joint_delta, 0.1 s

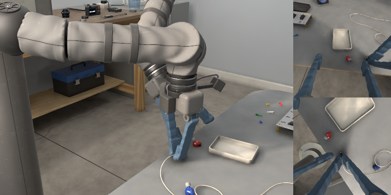R joints 75 -6 -79 38 -142 103 123, 651 35 840, 0 0 -100, 93 -37 0, 0. L joints 99 27 -133 106 -164 62 90, 632 141 850, 67 -2 -74, -7 -100 -4, 124. Camera 973 -525 1251, -55 74 -39, 80 59 0

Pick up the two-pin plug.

hold
